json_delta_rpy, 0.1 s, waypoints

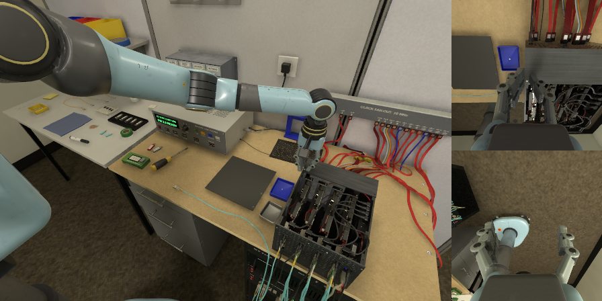R 515 -241 955, 0 0 -100, 0 -100 0, 104. L 361 686 895, 1 0 -100, 100 -4 1, 10. Camera 423 132 1419, -42 63 -65, 86 51 -6

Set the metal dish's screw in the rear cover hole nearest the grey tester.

{"right": {"position": {"x": 0.1, "y": 0.2, "z": 0.0}}, "left": {"position": {"x": -0.6, "y": 0.0, "z": 8.2}}}
